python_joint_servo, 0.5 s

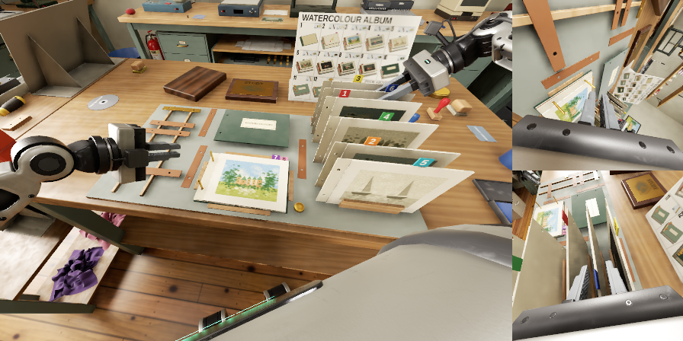R joints 87 83 -89 61 -44 84 -87, 436 -509 162, 33 63 -71, 89 -47 0, 30. L joints 47 48 -56 112 79 -43 -92, 474 56 113, 36 -77 -53, 45 -36 82, 10. Torso joints 428. Base. Head -20 52. Camera 111 -26 434, 58 -21 -79, -34 -94 0
right.servo_j([1.521, 1.447, -1.554, 1.073, -0.776, 1.471, -1.515])
right.gripper.move(0.030)
left.servo_j([0.822, 0.838, -0.973, 1.950, 1.378, -0.750, -1.609])
left.gripper.move(0.010)
torso.move(0.428)
base.move(0.000, 0.000, 0.000)
head.move(-0.350, 0.907)

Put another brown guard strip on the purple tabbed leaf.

right.servo_j([1.522, 1.446, -1.554, 1.072, -0.776, 1.473, -1.514])
left.servo_j([1.094, 0.719, -1.043, 1.672, 1.473, -1.175, -1.539])
